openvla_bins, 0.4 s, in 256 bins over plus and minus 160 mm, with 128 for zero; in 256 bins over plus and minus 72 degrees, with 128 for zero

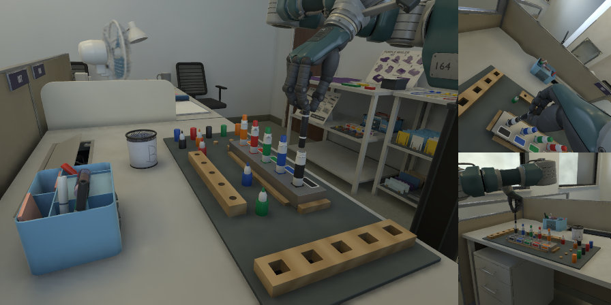R 150 -89 503, -3 93 36, -92 12 -38, 3, tips 16 40 124, 22 59 123, 3 58 122, -10 40 66, -21 39 59. Base. Camera 304, 3 -93 -36

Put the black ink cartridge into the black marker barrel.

129 132 129 128 128 128 0 128 128 128 128 128 128 128 128 128 128 128 128 128 128 128 128 128 128
